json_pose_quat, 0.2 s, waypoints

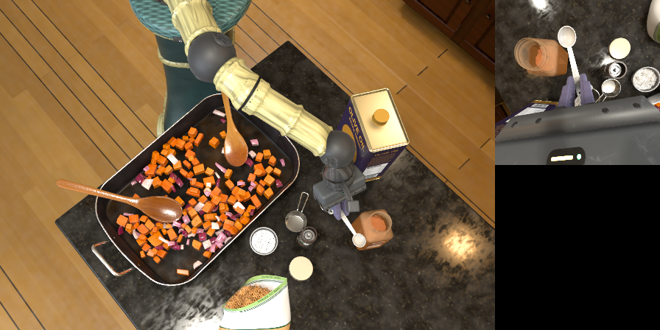R 640 453 146, 34 21 -92, 52 -86 -1, 11. Camera 940 237 1239, -35 -1 -94, -5 100 1
{"arm": {"position": [0.640, 0.453, 0.146], "rotation": [0.059, -0.943, -0.261, -0.197], "gripper": 0.011}}

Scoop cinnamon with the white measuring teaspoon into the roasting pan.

{"arm": {"position": [0.639, 0.453, 0.159], "gripper": 0.000}}
